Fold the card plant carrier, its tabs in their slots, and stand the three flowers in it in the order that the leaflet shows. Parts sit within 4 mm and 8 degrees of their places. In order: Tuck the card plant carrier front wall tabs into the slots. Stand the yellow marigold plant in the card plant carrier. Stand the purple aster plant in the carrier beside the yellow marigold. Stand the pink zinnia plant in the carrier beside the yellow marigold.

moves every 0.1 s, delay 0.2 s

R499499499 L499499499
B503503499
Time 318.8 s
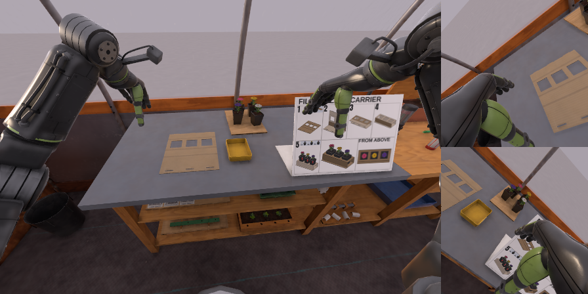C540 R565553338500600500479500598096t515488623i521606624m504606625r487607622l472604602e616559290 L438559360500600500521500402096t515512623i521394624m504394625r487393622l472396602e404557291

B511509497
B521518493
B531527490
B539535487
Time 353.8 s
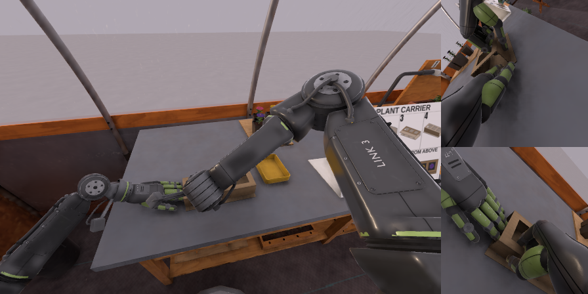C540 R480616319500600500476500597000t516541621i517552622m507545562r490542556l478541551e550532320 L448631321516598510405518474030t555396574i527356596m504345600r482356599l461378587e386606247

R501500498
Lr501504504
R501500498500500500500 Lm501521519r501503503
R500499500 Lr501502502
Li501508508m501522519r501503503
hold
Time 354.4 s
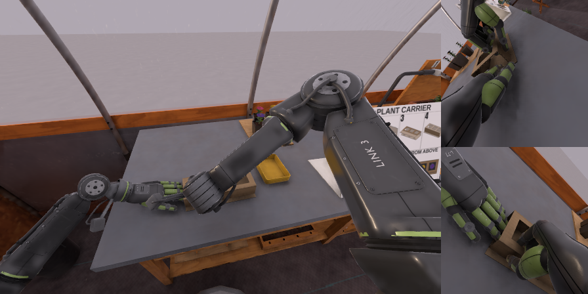C540 R480616319500600501476499597000t516542621i517553622m507545562r490542556l478541551e549532320 L448631321517598510405519474030t555396574i527357597m505346600r483356599l460378586e386606247

Li500508508
Rt504530483i505475485r500501500 Lr500501502
Rt502515493i502487494 Lm500523520
Rt500499500i500500501r500499500 Li500508508r500502502
Rt500498500i500502500r500499500 Lr500502501
Rt500496500i500504500 Lr500501501
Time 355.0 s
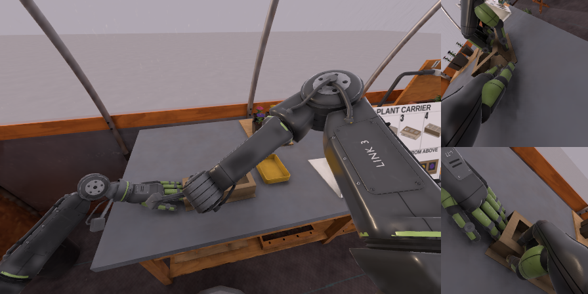C540 R480616319500600500476500597000t516541622i517553622m507545562r490543556l478541551e549532320 L448631321517598510405519474030t555396574i527357597m504346601r482356599l460378586e386606247

Rt499485501i499513501m500499503r500499502l500499501 Li500508509m501524520
Rt499480502i499521502m500499504r500499504l501497503
Rt499484502i499516502m500499508l501498505 Li500507508r501501501
Ri499507501m500499507r500499506l501499503
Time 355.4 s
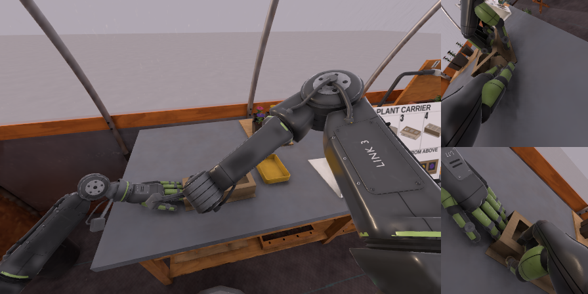C540 R480616319500600501476499597006t516532622i516562624m507544564r490541557l478541552e549532320 L448631321517598510405519474030t555396574i527357597m504346601r482356598l460378586e386606247

Rm500500506l500500502 Lm501524521
Rm500500504r500500504l500500502 Lm501525521
Rr500500502 Lr501500500
Rr500500502
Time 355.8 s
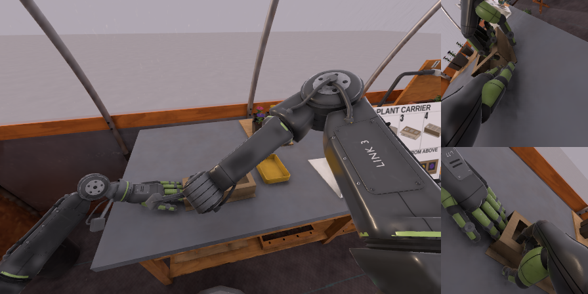C540 R480616319500600501476499597024t515520624i515574625m507544572r490540564l478539556e549532320 L448631321517598510405519474030t555396574i527356597m504346601r482356598l460377586e386606248

Rm499500501l501500502
Ri500501500m499500501 Lm501526521
Li501508507
Rm500500501l500500501
Li501506506r500499500
Rm500501501 Li501506506m501526521
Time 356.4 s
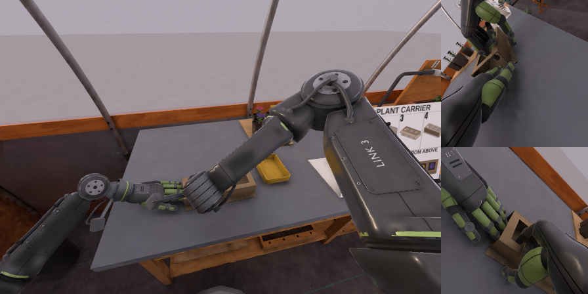C540 R480615319500600501476499597024t515520624i515575625m506543574r490540566l479539559e549532320 L448631321517598510405519474029t555396574i527357597m504346601r483356598l460377586e386606248

Li501507507r499500500
Rm500501501 Li501506507r499500499
Lr499500500
R500501501i500499500 Lm502527521
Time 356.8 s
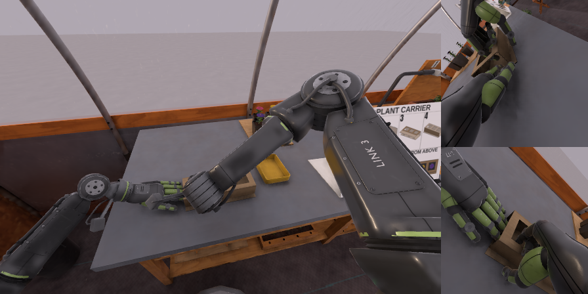C540 R480615319500600501476499597025t515520624i515575625m506544574r490540566l479539559e549532320 L448631321517598510405519474029t555396574i527357597m504346601r482355598l460377586e386606248

R500501502 Li501506506
Li501507506r501500500
R500501501
Li501506506
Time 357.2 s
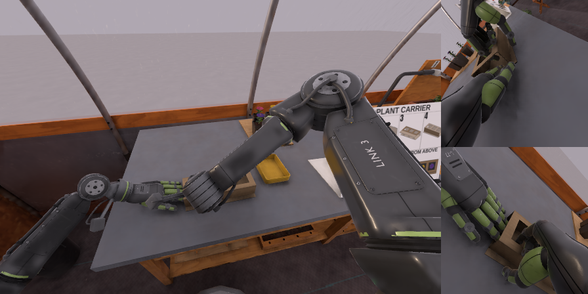C540 R480616319500600501476499597024t515520624i515575625m506544574r490540566l479539559e549532320 L448631321517598510405519474029t555396574i527357597m504346601r482355598l460377586e386606248

R500499501
R500493503 Li500506507m502527522
R500484504 Li500506506
R500472503
R500460502 L497512497i500506506
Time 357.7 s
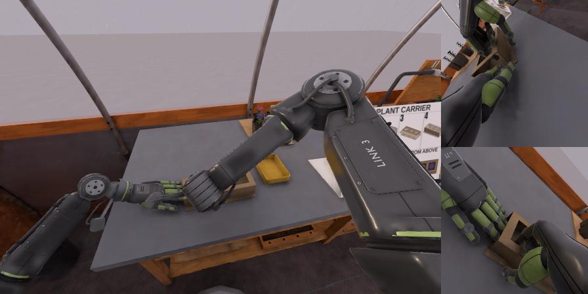C540 R480614320500600501476499597024t515520624i515574625m506544575r490540566l479539559e551530320 L448631321517598510405519474029t555396574i527357597m504346601r483355597l460377586e386606247

R503448503500502500500m500500499 L498507497496501509500m501528522
R509443505 L500500497496502509500
R525447513501502500500 L501495497
R541453520503501501500 L501493498r499501500
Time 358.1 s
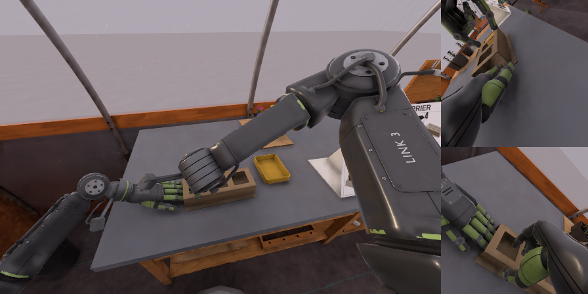C540 R481595321500600501478499598024t515520624i515574625m506544574r490540566l479539559e558519314 L448630321516598509405518475028t555396574i527359599m504348603r483355597l460377586e386605249

R549458523505500501500e562493476 L501492498i500497497m503524516
R550460524505500501500e559498473 L500492498i500495495m502520514
R549460524505500501500 L498494498i500495495m502517511r500499499l500500499
R549459523505500501500 L494495497i500497497m501513508r501497497
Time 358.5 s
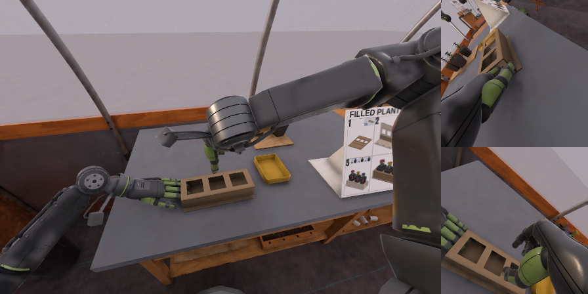C540 R498575330499600506479494598024t515520624i515574625m506544574r490540566l479539559e583515304 L448625320512599507404513475021t555396574i527361601m505359614r482358600l460377586e386603251

R549459523505500500500 L481497494m499507504r501498498
R548459523505500500500 L469495492m498503502
R547459523505500501500 L463481491m497500500l501497496
R547459523505501501500e526511478 L465463492m497497498l501497495
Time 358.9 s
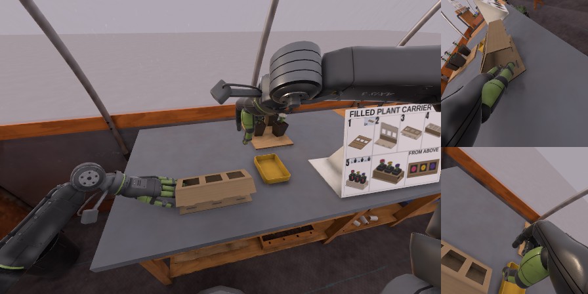C540 R519558340497599513479487597024t515520624i515574625m506544574r490540566l479539559e603521293 L443623319510599506404512475020t555396574i527357597m507366619r483355597l460380589e382600248

R547459523505501500500e520508481 L477445495m499488491l500497496
R544462521505500500500e514507486 L488438497499497500500m500486489r500500501
R536470517504500500500 L491443497499487500500m500488490l499498497
R525480511503500500500 L488455497498477501500m500490490
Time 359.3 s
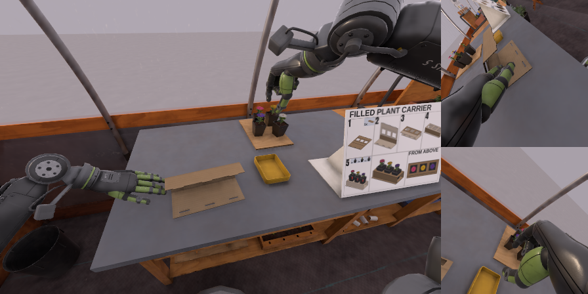C540 R539541351496598520480480596024t515520624i515574625m506544574r490540566l479539559e612526285 L431606316510599506404511475023t555396574i527357597m504360614r483355597l461379588e377591249

R512489505 L485470496497471501500
L484479497497468500500
L484483497498467500500
L484482497498467501500
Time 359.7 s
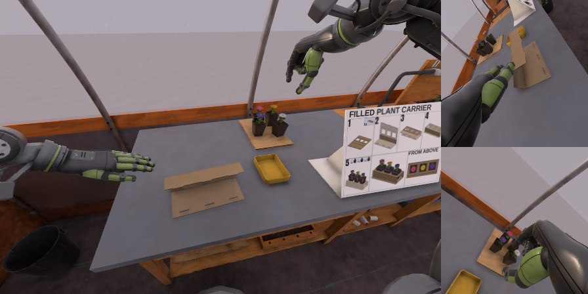C540 R548534356495597523480477595024t515520624i515574625m506544574r490540566l479539559e613527284 L425589315506600506418509443029t555396574i527357597m504348603r483355598l461379588e372583244

L485482497497468501500
L485482497497468501500
L485483497498467500500
L485483497498467500500
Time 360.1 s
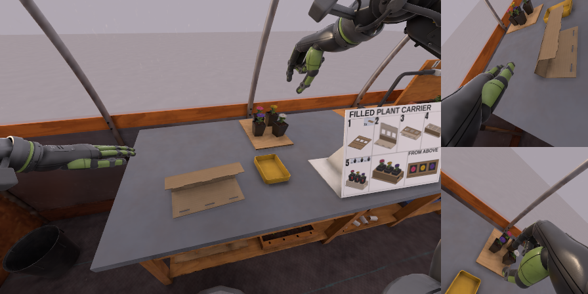C540 R548534356495597523480476595024t515520624i515574625m506544574r490540566l479539559e613527284 L418582314503600504454505411029t555396574i527357597m504347602r483355598l461379588e369576240

L485483497497468501500
L486483498497470501500
L489487499498477501500e501488512
L492491499499484501500e498486503
